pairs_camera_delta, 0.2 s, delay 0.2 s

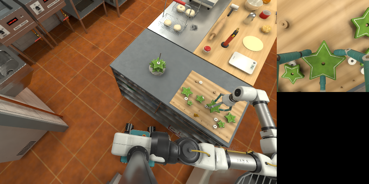R 605 112 984, 1 36 93, -21 91 -35, 70, tips 0 -39 199, 33 19 199, -41 24 200. Base. Camera 1024, -1 -36 -93

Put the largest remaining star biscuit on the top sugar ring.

position x=-76 y=-82 z=-19 rotation rx=-0.4 ry=-3.0 rz=-7.0 grip=-15 thumb thumb_x=+0 thumb_y=+7 thumb_z=-1 index index_x=-10 index_y=+0 index_z=-1 middle middle_x=+17 middle_y=-11 middle_z=-3 | base forward=+0 left=+0 turn_left=+0.0
